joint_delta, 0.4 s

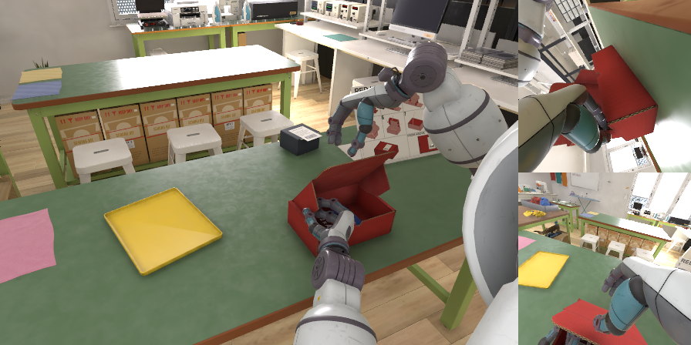R joints 55 24 -21 127 33 -102 51, 653 -86 275, -1 35 -94, 100 -6 -4, 53, tips 22 21 153, 30 94 155, 6 95 154. L joints 21 24 -32 119 -5 -14 -58, 634 9 108, 99 5 -12, -6 99 -12, 0, tips 21 -46 152, 29 -62 153, 6 -67 154. Torso joints 466. Base. Camera 54 486 685, 75 -41 -53, -48 -88 -1

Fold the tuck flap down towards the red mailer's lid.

R493504504502495500506501t500500500i500500500 L499498500500498499499500t503475490i500522489m499501499 B500500500
